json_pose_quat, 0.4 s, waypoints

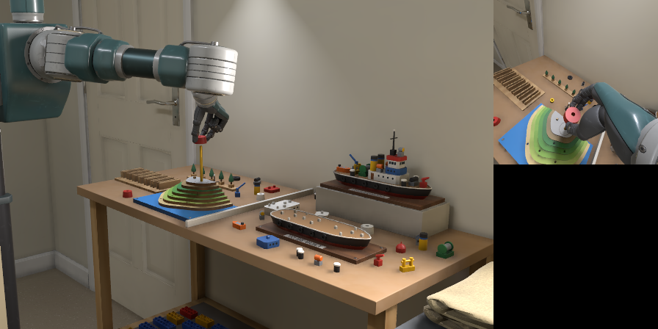R 475 -125 998, -7 36 -93, 98 21 1, 29, tips 15 22 124, 24 66 125, 6 67 125, -10 43 56, -22 41 51. Base. Camera -616 -1377 1279, 70 69 -21, 70 -71 0
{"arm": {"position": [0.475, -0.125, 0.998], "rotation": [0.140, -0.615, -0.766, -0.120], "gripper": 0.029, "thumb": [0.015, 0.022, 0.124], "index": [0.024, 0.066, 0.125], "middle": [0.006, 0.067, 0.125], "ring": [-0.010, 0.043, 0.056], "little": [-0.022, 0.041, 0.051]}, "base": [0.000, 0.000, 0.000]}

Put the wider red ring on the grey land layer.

{"arm": {"position": [0.475, -0.125, 0.958], "rotation": [0.138, -0.616, -0.767, -0.118], "gripper": 0.014, "thumb": [0.016, 0.034, 0.122], "index": [0.023, 0.059, 0.124], "middle": [0.006, 0.062, 0.124], "ring": [-0.010, 0.044, 0.055], "little": [-0.021, 0.041, 0.052]}}
